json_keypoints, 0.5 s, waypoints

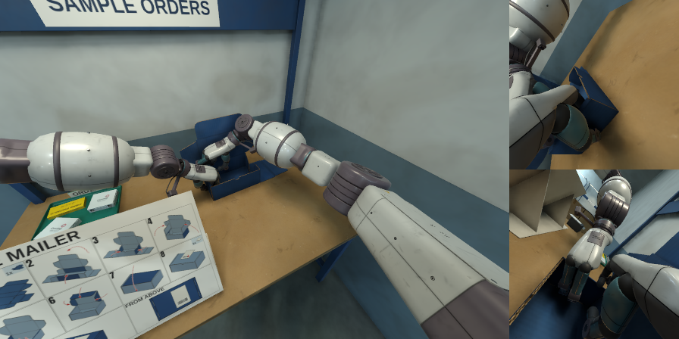R 798 225 73, 3 32 -95, -44 85 28, 28, tips 24 26 133, 25 93 133, 9 55 93. L 737 235 26, 31 15 -94, -45 89 0, 3, tips 22 -48 152, 30 -73 154, 6 -71 153. Base. Head 3 40. Camera 223 3 567, 77 4 -64, 5 -100 0
{"right": {"points": [794.0, 186.2, 186.8, 808.1, 204.5, 66.6, 786.9, 245.3, 79.9], "thumb": [23.9, 25.6, 133.3], "index": [24.7, 92.9, 132.7], "middle": [8.9, 54.7, 93.1]}, "left": {"points": [700.1, 217.0, 138.6, 731.8, 245.7, 25.8, 742.2, 225.1, 25.9], "thumb": [22.2, -48.5, 152.3], "index": [29.6, -72.5, 153.7], "middle": [5.9, -71.3, 152.8]}, "base": [0.0, 0.0, 0.000], "head": [0.051, 0.698]}

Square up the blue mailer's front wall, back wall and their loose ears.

{"right": {"points": [793.2, 188.8, 165.2, 808.3, 204.9, 45.0, 787.2, 244.8, 56.7], "thumb": [24.0, 25.8, 133.2], "index": [24.6, 89.4, 137.6], "middle": [8.9, 54.7, 93.2]}, "left": {"points": [701.0, 216.8, 138.2, 733.4, 244.2, 25.4, 742.4, 226.3, 25.5], "thumb": [23.3, -75.5, 140.8], "index": [29.3, -55.4, 147.1], "middle": [6.4, -62.4, 148.2]}}
